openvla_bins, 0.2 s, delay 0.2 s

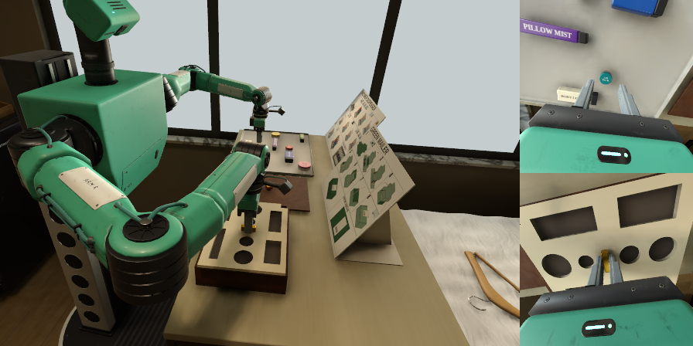R -30 143 848, -4 87 49, -10 49 -87, 11. L -2 -141 1429, -4 87 49, -8 49 -87, 45. Base. Camera 1469, 4 -87 -49

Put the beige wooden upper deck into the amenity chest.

128 129 132 128 128 128 0 128 128 128 128 128 128 102 128 128 128
